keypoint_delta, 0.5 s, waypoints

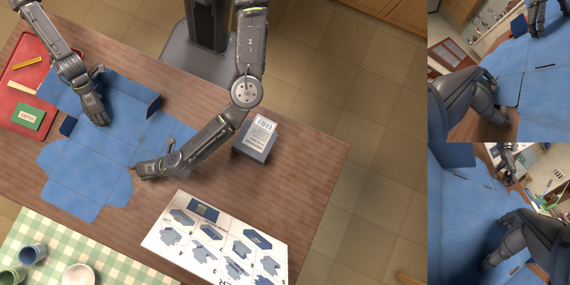R -386 1035 249, 1 100 -4, 32 -4 -95, 81, tips 12 -11 103, 18 89 104, 3 90 106, -10 90 102, -23 88 86. L -238 1041 51, -25 97 6, 95 24 19, 30, tips 12 -9 91, 13 -67 91, 5 -37 62, -8 -34 56, -18 -33 50. Base. Camera 1047, 1 99 13, 100 -1 0

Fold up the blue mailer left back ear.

R500514496502495503497504518t501505501i500500500m501498501l500500500 L529506485428478532446459529t504496498i500499500m500500500r500500500l500500500 B500500500
